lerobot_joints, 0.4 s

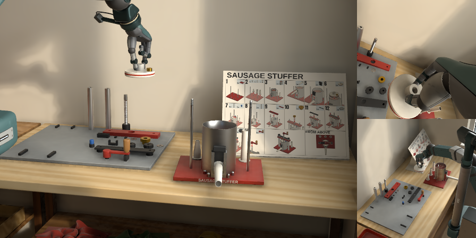R joints -71 36 76 32 0, 272 650 1160, 0 -1 -100, 33 94 -1, 11, tips 15 28 124, 16 63 125, 7 45 63. Torso joints 730. Base. Camera 831 -814 1391, -27 93 -25, 96 29 1
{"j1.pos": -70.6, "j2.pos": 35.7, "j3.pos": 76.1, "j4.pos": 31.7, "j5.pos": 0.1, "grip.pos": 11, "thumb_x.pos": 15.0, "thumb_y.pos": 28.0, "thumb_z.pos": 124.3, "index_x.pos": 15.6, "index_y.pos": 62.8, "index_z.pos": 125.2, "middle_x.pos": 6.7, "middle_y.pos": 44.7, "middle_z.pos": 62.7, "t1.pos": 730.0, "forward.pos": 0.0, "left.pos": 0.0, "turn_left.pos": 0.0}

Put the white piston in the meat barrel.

{"j1.pos": -62.5, "j2.pos": 41.5, "j3.pos": 66.4, "j4.pos": 34.9, "j5.pos": -0.1, "grip.pos": 0, "thumb_x.pos": 17.9, "thumb_y.pos": 53.8, "thumb_z.pos": 115.3, "index_x.pos": 19.2, "index_y.pos": 38.1, "index_z.pos": 115.3, "middle_x.pos": 6.7, "middle_y.pos": 44.8, "middle_z.pos": 62.7, "t1.pos": 730.0, "forward.pos": 0.0, "left.pos": 0.0, "turn_left.pos": 0.0}
